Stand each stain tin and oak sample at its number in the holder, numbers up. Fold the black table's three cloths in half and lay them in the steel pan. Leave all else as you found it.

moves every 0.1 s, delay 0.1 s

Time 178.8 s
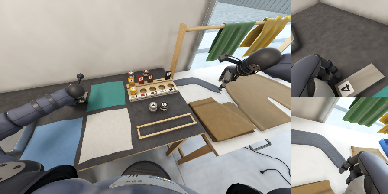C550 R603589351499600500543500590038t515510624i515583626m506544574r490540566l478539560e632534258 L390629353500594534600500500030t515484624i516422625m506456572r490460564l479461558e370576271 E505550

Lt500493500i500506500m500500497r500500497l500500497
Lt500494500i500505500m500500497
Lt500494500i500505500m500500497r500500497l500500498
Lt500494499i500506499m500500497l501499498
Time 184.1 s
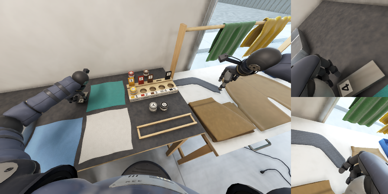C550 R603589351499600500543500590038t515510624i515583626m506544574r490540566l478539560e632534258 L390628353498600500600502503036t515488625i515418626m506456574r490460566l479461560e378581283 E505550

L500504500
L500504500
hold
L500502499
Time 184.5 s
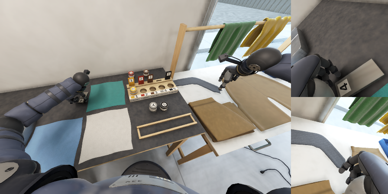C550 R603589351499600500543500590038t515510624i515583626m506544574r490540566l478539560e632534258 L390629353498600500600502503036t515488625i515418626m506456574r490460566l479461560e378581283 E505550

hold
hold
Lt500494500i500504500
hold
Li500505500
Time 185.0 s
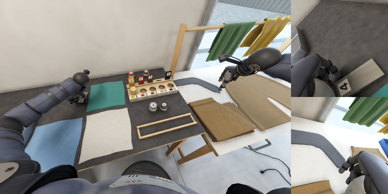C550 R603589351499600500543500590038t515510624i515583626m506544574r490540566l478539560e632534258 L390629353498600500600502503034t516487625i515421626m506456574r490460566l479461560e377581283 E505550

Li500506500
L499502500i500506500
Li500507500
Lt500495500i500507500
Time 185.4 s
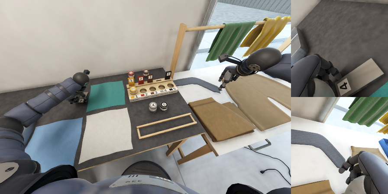C550 R603589351499600500543500590038t515510624i515583626m506544574r490540566l478539560e632534258 L390629353498600500600502503030t515487625i515428626m507456574r490460566l479461560e377581283 E505550

Li500507500
Lt500494499i500507499
Li500508499
Lt500497499i500504499
Lt500493499i501507498m500500498r500500499l500500498
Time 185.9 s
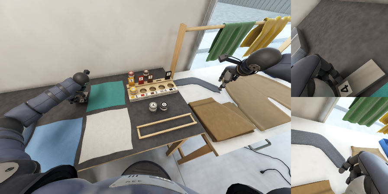C550 R603589351499600500543500590038t515510624i515583626m506544574r490540566l478539560e632534258 L390629353498600500600502503026t515486624i515434626m507456574r490460566l479461560e378581283 E505550

Lt500492499i501507498m500500497r500500497
Lm500500497l501500497
Lm500500497r500500497
Lt500492500m500500497r500500497l501500497
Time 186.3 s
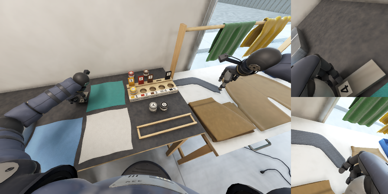C550 R603589351499600500543500590038t515510624i515583626m506544574r490540566l478539560e632534258 L390629353498600500600502503026t515486624i515435625m507456571r490460563l479461557e378581283 E505550

hold
L500500500m500500497r500499498
L500499500m500500497l500499499
L500496500
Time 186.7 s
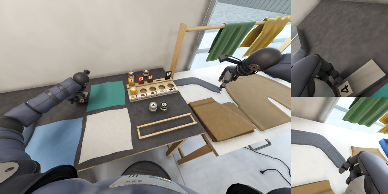C550 R603589351499600500543500590038t515510624i515583626m506544574r490540566l478539560e632534258 L390629353498600500600502503026t515486625i515435625m507456567r491459560l479461555e378581283 E505550

L500493500
L500492501r499499499l500499499
L500491501
L500490502
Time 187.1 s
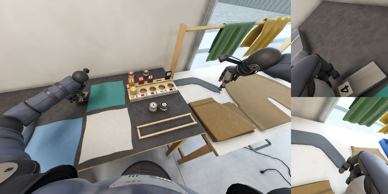C550 R603589351499600500543500590038t515510624i515583626m506544574r490540566l478539560e632534258 L390626353498600500600502503026t515486625i515435625m507456566r490458559l479459554e378580284 E505550

L499490503
L499491503
L500491503e499493503
L500491503e499491504
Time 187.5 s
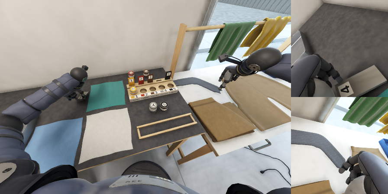C550 R603589351499600500543500590038t515510624i515583626m506544574r490540566l478539560e632534258 L390622355498600500600502503026t515486625i515435625m507456566r490458559l479459554e378578285 E505550

L499491504e499491504
L499492504e500493504
L500492505e500493504
L500492505e501493505
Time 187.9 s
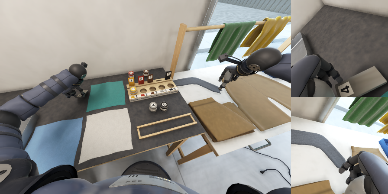C550 R603589351499600500543500590038t515510624i515583626m506544574r490540566l478539560e632534258 L390618357498600500600502503026t515486625i515435625m507456566r490458559l479459554e378575287 E505550

L499492505e500494503
L500492505e501495504
L500493505e502496505
L500495505500501500500e501496503
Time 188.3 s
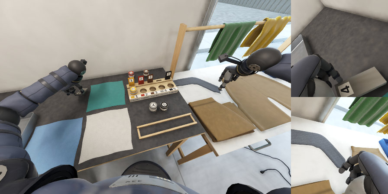C550 R603589351499600500543500590038t515510624i515583626m506544574r490540566l478539560e632534258 L390615359498600500600502503025t515486625i515435625m507456566r490458559l479459554e378572289 E505550

L500496504
hold
L500499501
hold
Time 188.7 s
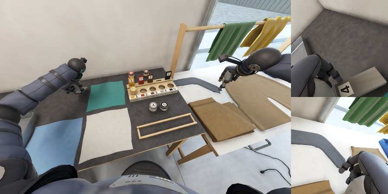C550 R603589351499600500543500590038t515510624i515583626m506544574r490540566l478539560e632534258 L389614360498600500600502502025t515486625i515435625m507456566r490458559l479459554e379572290 E505550

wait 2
L500498499
L501496498500502500500t501493499i501505499
L502494498500503500500
L502492497500504500500m500500501l500501501
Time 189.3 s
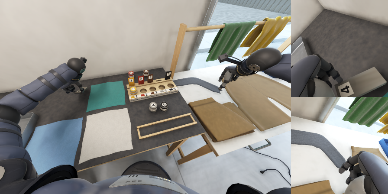C550 R603590351499600500543500590038t515510624i515583626m506544574r490540566l478539560e632534258 L390613360498600500600502500025t515485625i515435626m507456566r490458559l479459554e378571289 E505550

L502491497500505500500r500500501
L502491497500505500500t500494500
L501493498500504500500
L501495499i500506499
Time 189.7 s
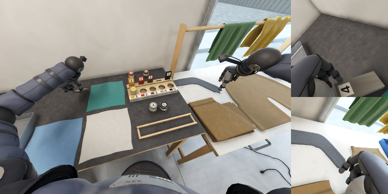C550 R603589351499600500543500590038t515510624i515583626m506544574r490540566l478539560e632534258 L391609359498600500600502494025t515485624i515434626m507456567r490458560l478460554e376570288 E505550

hold
hold
hold
L501499499499503500500
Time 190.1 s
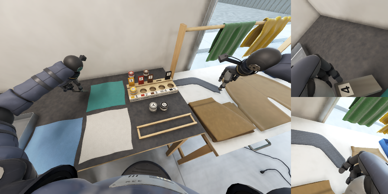C550 R603590351499600500543500590038t515510624i515583626m506544574r490540566l478539560e632534258 L391608358498600500600502493025t515485625i515434626m507456567r490458560l478460555e376570288 E505550

L501499499498505501500
L502499499498507502500
L503499500497508502500
L503498500496510502500
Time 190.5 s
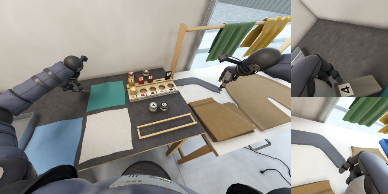C550 R603589351499600500543500590038t515510624i515583626m506544574r490540566l478539560e632534258 L392608358496600498599504484025t515485625i515434626m507456567r490458560l478460555e376569287 E505550

L504498500496511502500
L504498499496511502500
L504498499496511503500
L504499500496512503500
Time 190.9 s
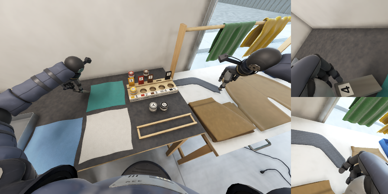C550 R603590351499600500543500590038t515510624i515583626m506544574r490540566l478539560e632534258 L393607358492599492595505468025t515485625i515434626m507456567r490458560l478460555e376568287 E505550

L505499500495512502500
L504498499495511502500
L504498499496511502500
L504498499496511503500
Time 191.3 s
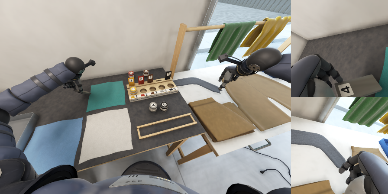C550 R603590351499600500543500590038t515510624i515583626m506544574r490540566l478539560e632534258 L395606357486598487587506452025t515485625i515434626m507456567r490458560l478460555e375568287 E505550

L504498499496511503500e498494499
L504498500496511502500
L504498500496512502500
L504499499495512502500
